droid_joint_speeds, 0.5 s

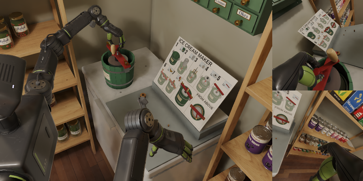R joints 101 25 -76 98 -113 95 -111, 523 -52 1147, 0 0 -100, 100 0 0, 96, tips 15 -12 123, 21 106 124, 4 106 125, -13 107 122, -28 104 102. L joints 78 94 -57 56 113 -85 -48, 349 673 1102, 4 -10 -99, -97 24 -6, 16, tips 15 -32 124, 21 -60 125, 3 -66 126, -13 -56 122, -28 -58 109. Torso joints 435. Base. Camera 384 -481 1852, 5 72 -69, 100 -7 0

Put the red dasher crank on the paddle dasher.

[0.00, 0.00, 0.00, 0.00, 0.00, 0.00, 0.00, 0.00, 0.000, 0.000, 0.000, 0.000, 0.000, 0.000, 0.000, 0.000, 0.000, 0.000, 0.000, 0.000, 0.000, 0.000, 0.000, -0.05, 0.04, -0.08, 0.04, 0.10, 0.09, -0.03, 0.99, 0.000, 0.000, 0.000, 0.000, 0.000, 0.000, 0.000, 0.000, 0.000, 0.000, 0.000, 0.000, 0.000, 0.000, 0.000, 0.000, 0.000, 0.000, 0.000]
